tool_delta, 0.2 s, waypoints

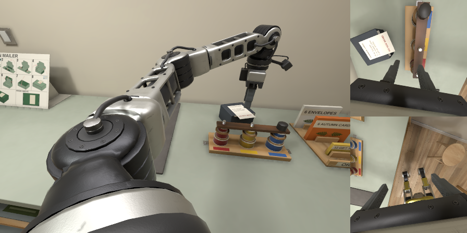R 328 70 55, 0 100 0, 36 0 -93, 110. L 260 264 514, 0 100 0, -35 0 -94, 45. Base. Head 69 33. Camera 451, 0 54 84, 100 0 0

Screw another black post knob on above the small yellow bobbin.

R500500500500500500500 L465500500500500481500 E497500
